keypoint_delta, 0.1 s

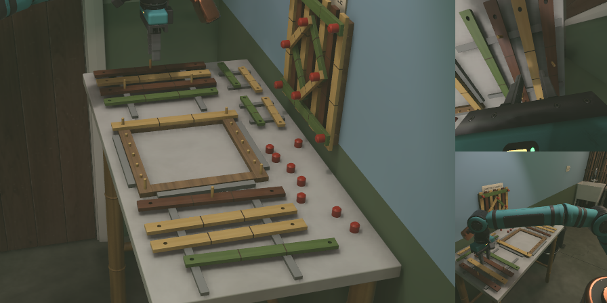R -152 770 1731, 0 100 -1, -29 1 96, 33. Camera 853, 2 52 85, 100 -4 0

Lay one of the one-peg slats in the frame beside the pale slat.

R487511543499499502499499502
